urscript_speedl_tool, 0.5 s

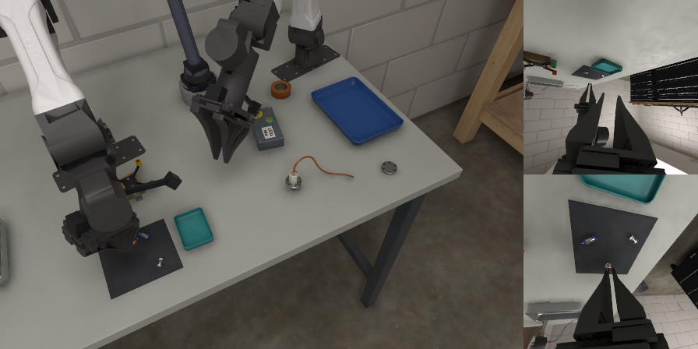R -260 642 364, -17 95 -28, 76 -6 -65, 7. L -93 584 522, -35 61 -72, 84 -13 -52, 22. Camera 691, -2 78 63, 100 3 0

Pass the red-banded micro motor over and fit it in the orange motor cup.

speedl(in_tool([0.019, -0.033, -0.061, -0.14, 0.62, 0.11]), a=5) # right
rq_move(255) # right
speedl(in_tool([-0.058, -0.053, 0.031, 0.06, -0.13, 0.15]), a=5) # left
rq_move(180) # left
